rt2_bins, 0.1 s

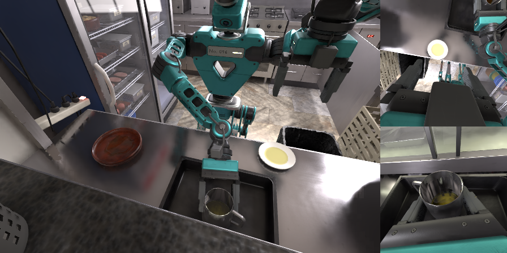R 684 92 928, 86 16 -49, 20 -98 3, 75. L 471 228 1168, 0 0 -100, 0 -100 0, 94. Camera 894 96 1397, -70 -24 -67, -29 96 -3

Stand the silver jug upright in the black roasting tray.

0 128 128 128 128 128 128 1 128 128 128 128 128 128 0
